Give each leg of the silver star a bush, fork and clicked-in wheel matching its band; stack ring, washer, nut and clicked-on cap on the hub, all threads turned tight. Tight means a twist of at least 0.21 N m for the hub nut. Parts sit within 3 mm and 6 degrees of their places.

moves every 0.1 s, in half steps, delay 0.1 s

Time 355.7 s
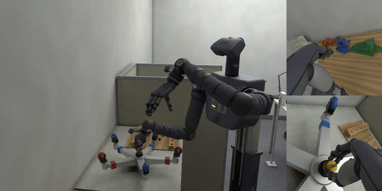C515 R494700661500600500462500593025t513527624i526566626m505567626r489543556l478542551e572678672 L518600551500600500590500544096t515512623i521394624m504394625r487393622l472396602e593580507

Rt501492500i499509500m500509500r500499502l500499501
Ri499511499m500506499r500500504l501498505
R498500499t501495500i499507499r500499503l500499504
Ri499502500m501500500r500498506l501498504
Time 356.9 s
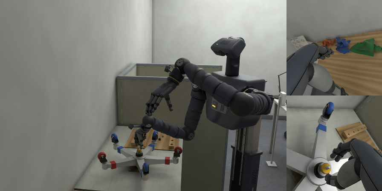C515 R493692662500600500461500592038t515520624i523573625m506572625r490540566l478539560e570677670 L518600551500600500590500544096t515512623i521394624m504394625r487393622l472396602e593579507

R470486592500468500500t500505499m500497499r500500499l501501499
R467490608500458500500t500499500i500500501m500499500r501500500l501500500
R468492617500450500500t500505499i500498499m500497499
R472494621499444502500t500498501i500499500m500501501e527480617
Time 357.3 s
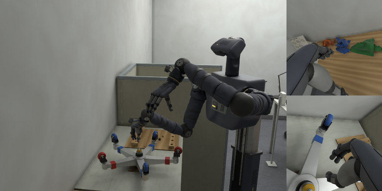C515 R487689679501600500443501582029t515525624i523570625m506568625r490540566l479539559e569677684 L518600551500600500590500544096t515512623i521394624m504394625r487393622l472396602e593580507

R478494622499440502500t500499501m500501500e536472621
R490496620499440502500r499500500e544466616
R501500621499440502500m500501500
R516504621499440502500
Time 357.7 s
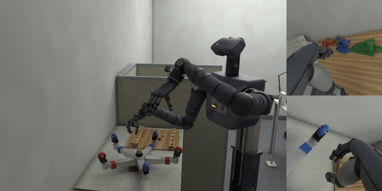C515 R482688705501600500414501551030t515524625i523569625m506569625r490540566l479539560e576671709 L518600551500600500590500544096t515512623i521394624m504394625r487393622l472396602e593580507

R533506618500440500500
R551510611500444500500
R567512604499448502500
R580518595499458502500
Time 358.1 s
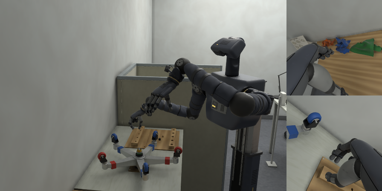C515 R488689730501600500401501511030t515524625i523569625m506569625r490540566l479539560e589661728 L518600551500600500590500544096t515512623i521394624m504394625r487393622l472396602e593580507

R591522585501470503500
R598530574500484500500
R602538570500494500500
R601548563
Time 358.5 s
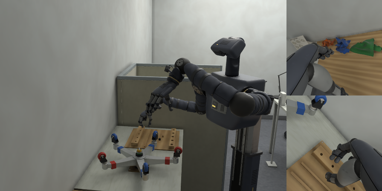C515 R509695750500600500401500487030t515524625i523569625m506569625r490540566l479539560e610654732 L518600551500600500590500544096t515512623i521394624m504394625r487393622l472396602e593580507

R597558557
R581568545
R561574534
R536568518
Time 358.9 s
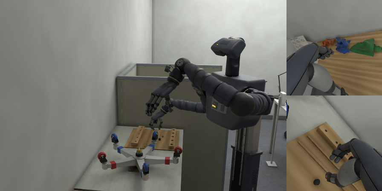C515 R528708762499600500401499487030t515524625i523569625m506569625r490540566l479539560e620654727 L518600551500600500590500544096t515512623i521394624m504394625r487393622l472396602e593580507

R516554507
R505532502
hold
hold
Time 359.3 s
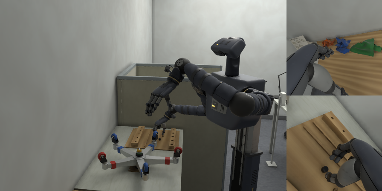C515 R532717764500600500401500487030t515524625i523569625m506569625r490540566l479539560e619656725 L518600551500600500590500544096t515512623i521394624m504394625r487393622l472396602e593580507

hold
R500514500
R500526500
R498532499
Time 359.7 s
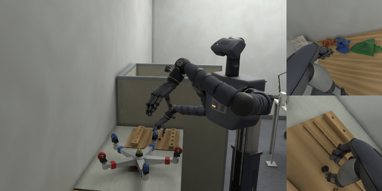C515 R532718764500600500401500487030t515524625i523569625m506569625r490540566l479539560e619657725 L518600551500600500590500544096t515512623i521394624m504394625r487393622l472396602e593580507

R500530500
R500524500
R500518500
R500512500
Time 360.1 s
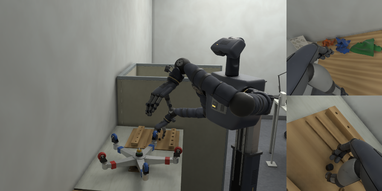C515 R532725764500600500401500487030t515524625i523569625m506569625r490540566l479539560e617659724 L518600551500600500590500544096t515512623i521394624m504394625r487393622l472396602e593580507

hold
R500502500
Rt500506500i500496500m500496500
Ri500495500m500495500
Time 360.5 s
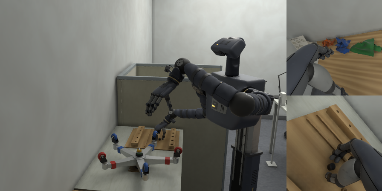C515 R532726764500600500401500487030t515524625i523569625m506569625r490540566l479539560e616659724 L518600551500600500590500544096t515512623i521394624m504394625r487393622l472396602e593580507

Rt500506500i500495500m500495500
Rt500505500i500495500m500495500
Rt500505500i500495500m500495500
Rt500505500i500495500m500495500
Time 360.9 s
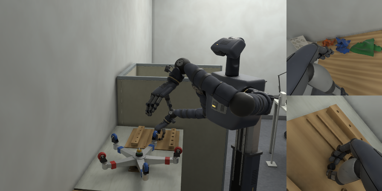C515 R532726764500600500401500487017t515531625i523563625m506563625r490540566l479539560e616659724 L518600551500600500590500544096t515512623i521394624m504394625r487393622l472396602e593580507

Ri500495500m500495500
Rt500501500m500500499
Rt500511497i499496499m500496498r500500499l500501499
Rt501520493i499493497m499492496r500500497l500500498
